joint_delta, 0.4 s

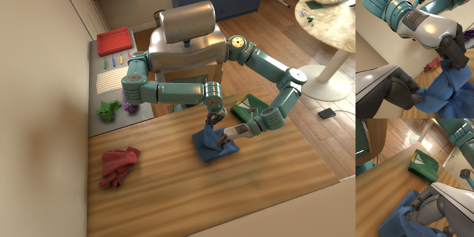R joints 127 1 -98 86 115 -73 -20, 450 62 132, 9 -42 -91, -19 88 -43, 0, tips 16 37 125, 21 51 125, 8 51 124. L joints 85 49 -64 100 119 -46 -45, 561 83 133, 11 -49 -87, -18 85 -50, 1, tips 16 -35 124, 22 -52 126, 6 -51 126. Torso joints 151. Base. Camera 859 -45 818, -55 -5 -83, 8 99 -12

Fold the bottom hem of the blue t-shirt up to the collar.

R440418516436432469531500t504540478i497475486m497489494 L392547555493594502349499t504460479i496529484m499515491 T499 B500500500
